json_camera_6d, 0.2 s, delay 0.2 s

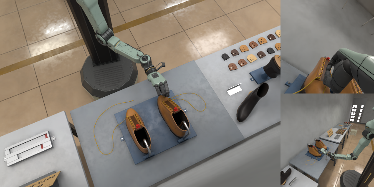R 153 22 1200, 35 92 17, 15 13 -98, 0, tips 22 47 129, 25 65 130, 8 54 75, -14 51 67. Camera 1236, -2 -39 -92
{"arm": {"position": [0.153, 0.022, 1.200], "rotation": [0.922, -0.375, 0.097, 0.154, 0.127, -0.980], "gripper": 0.000, "thumb": [0.022, 0.047, 0.129], "index": [0.025, 0.065, 0.130], "middle": [0.008, 0.054, 0.075], "ring": [-0.014, 0.051, 0.067]}}

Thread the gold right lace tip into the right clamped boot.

{"arm": {"position": [0.153, 0.024, 1.202], "rotation": [0.884, -0.462, 0.071, 0.209, 0.256, -0.944], "gripper": 0.000, "thumb": [0.023, 0.054, 0.125], "index": [0.026, 0.059, 0.127], "middle": [0.008, 0.053, 0.076], "ring": [-0.014, 0.050, 0.068]}}
